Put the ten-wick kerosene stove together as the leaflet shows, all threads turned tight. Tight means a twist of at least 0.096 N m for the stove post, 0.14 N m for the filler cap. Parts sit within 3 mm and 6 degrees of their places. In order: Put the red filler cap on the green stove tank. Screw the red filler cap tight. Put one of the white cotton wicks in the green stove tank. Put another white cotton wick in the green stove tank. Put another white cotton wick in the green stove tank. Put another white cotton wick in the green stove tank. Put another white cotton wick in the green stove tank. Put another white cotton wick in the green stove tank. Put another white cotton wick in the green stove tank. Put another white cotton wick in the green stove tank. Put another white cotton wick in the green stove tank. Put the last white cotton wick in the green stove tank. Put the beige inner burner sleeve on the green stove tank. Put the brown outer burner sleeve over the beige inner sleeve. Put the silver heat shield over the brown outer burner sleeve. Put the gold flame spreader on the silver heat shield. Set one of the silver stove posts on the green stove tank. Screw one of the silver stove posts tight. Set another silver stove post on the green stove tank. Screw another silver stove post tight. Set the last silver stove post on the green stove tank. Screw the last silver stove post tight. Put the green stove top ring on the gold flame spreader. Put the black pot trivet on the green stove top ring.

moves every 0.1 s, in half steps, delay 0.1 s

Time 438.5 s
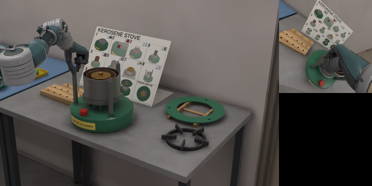C524 R439655662499600505561496580003t515534624i516558625m506545570r490542561l478541556e409613558

Rt503495500i499504500
Rt502494500i499505500
Rt499496500i502504500
Rt492499500i507501500
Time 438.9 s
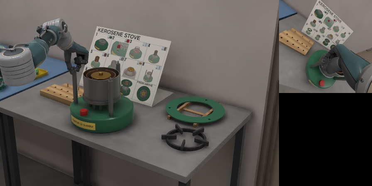C524 R438655663499600505560496580010t517529624i515562625m506545570r490542561l478541556e409613558

Rt487504500i511497500
Rt488506500i511494500
Rt495507499i506493499
Rt503510499i499491498
